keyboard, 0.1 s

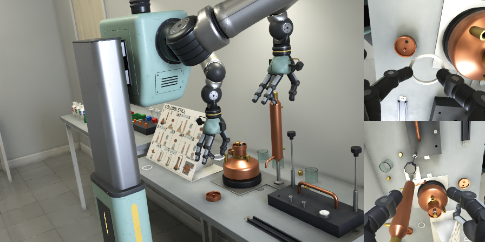R 313 294 1264, -1 100 0, -88 -1 -48, 58, tips 0 -39 145, 23 103 129, 0 37 146, -23 102 129. L 80 507 1372, 0 100 0, 82 0 57, 30, tips 0 25 144, 23 -78 144, 0 -23 146, -23 -82 144. Base. Camera 674, -3 26 97, 99 11 0

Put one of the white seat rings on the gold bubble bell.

R> d16 r13 s9 L> d18 r14 w12 x15 ring 0 -1 -2
